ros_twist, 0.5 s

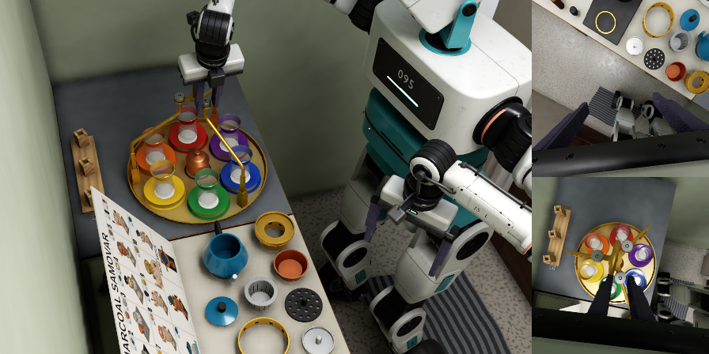R 447 -285 273, -4 -23 -97, -99 16 0, 28. L 300 240 259, 0 0 -100, 43 -90 0, 128. Base. Camera 957 722 1352, -36 -53 -76, -86 51 5

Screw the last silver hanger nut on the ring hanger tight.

right_twist: {linear: {x: -0.013, y: -0.006, z: 0.000}, angular: {x: 0.00, y: 0.00, z: 2.19}}
right_gripper: {position: 0.028}
left_twist: {linear: {x: 0.000, y: 0.000, z: 0.000}, angular: {x: 0.00, y: 0.00, z: 0.00}}
left_gripper: {position: 0.128}
cmd_vel: {linear: {x: 0.000, y: 0.000}, angular: {z: 0.000}}
